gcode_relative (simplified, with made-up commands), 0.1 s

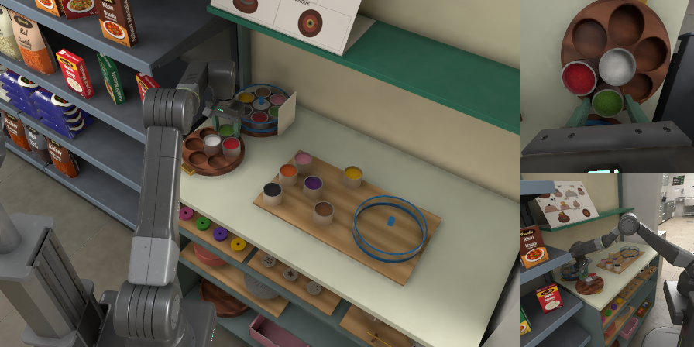R 104 697 55, 0 0 -100, -95 31 0, 62. Base. Camera 361 -458 1200, -8 65 -75, 99 12 0

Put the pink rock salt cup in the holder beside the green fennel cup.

G91 G1 X1.1 Y0.2 Z10.9
